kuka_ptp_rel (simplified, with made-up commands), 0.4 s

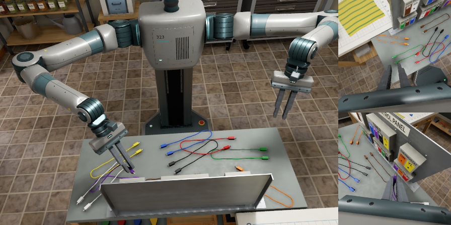R joints 103 53 -104 110 86 -51 17, 674 -200 154, 42 39 -82, 68 -73 0, 11. L joints 118 74 -100 121 97 -84 28, 527 390 227, 29 -11 -95, -34 -94 0, 22. Torso joints 687. Base. Camera 1130 -25 1002, -64 -1 -77, 4 100 -5

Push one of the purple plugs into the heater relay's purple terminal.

R: PTP_REL {A1 0.53, A2 -4.99, A3 -0.88, A4 5.94, A5 -14.94, A6 -7.71, A7 30.94}
R: GRIP(0.0)
L: PTP_REL {A1 -0.04, A2 0.01, A3 -0.03, A4 0.01, A5 -0.04, A6 0.05, A7 -0.01}
